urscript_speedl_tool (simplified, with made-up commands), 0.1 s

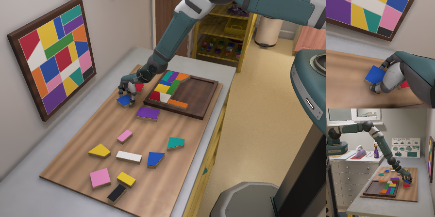R -155 713 865, -24 95 -21, -66 0 75, 34, tips 15 12 124, 15 78 125, 7 44 69. Base. Camera 746, 0 66 75, 100 0 0

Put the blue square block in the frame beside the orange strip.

speedl(in_tool([0.005, 0.006, 0.004, 0.04, -0.13, -0.16]), a=5)
rq_move(204)
set_thumb([0.000, 0.000, 0.000])
set_index([0.000, 0.000, 0.000])
set_middle([0.000, 0.000, 0.000])
set_base([0.000, 0.000, 0.00])
